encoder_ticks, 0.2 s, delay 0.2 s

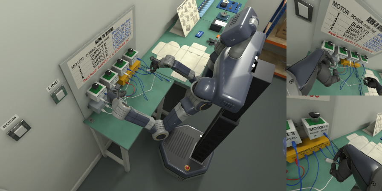R joints -49 22 22 103 -38 -92 78, 503 -71 192, 31 28 -91, 57 -82 -6, 1, tips 18 34 107, 19 56 109, 6 45 63, -10 43 56, -22 41 51. L joints 49 45 -9 92 67 -105 39, 498 315 370, 9 -87 -49, -94 -24 26, 11, tips 17 -29 106, 17 -65 108, 7 -44 74, -10 -40 66, -22 -39 60. Torso joints 668. Base. Camera 72 810 1216, 28 -51 -81, -86 -51 2
1496,2295,2296,3217,1613,997,2936,1,18,34,107,19,56,109,6,45,63,-10,43,56,-22,41,51,2605,2555,1945,3095,2809,854,2495,11,17,-29,106,17,-65,108,7,-44,74,-10,-40,66,-22,-39,60,668,0,0,2048

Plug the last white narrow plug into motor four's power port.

1520,2483,2287,2949,1412,956,3202,0,19,42,103,21,48,105,6,45,63,-10,43,56,-22,42,51,2605,2555,1945,3096,2809,853,2496,11,17,-29,106,17,-65,108,7,-44,73,-10,-40,65,-21,-39,60,668,0,0,2048
